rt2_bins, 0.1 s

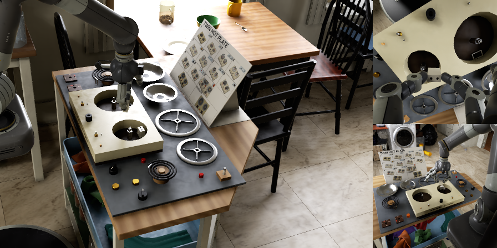R 503 -9 1033, 3 2 -100, 55 84 3, 27, tips 0 -27 176, 30 115 164, 0 23 178, -30 116 164. Base. Camera -41 -1405 2050, 40 70 -59, 89 -45 8

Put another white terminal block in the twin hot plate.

0 135 144 125 128 128 142 235 128 128 128 128 128 128 128 128 128 128 128 128 128 128 128
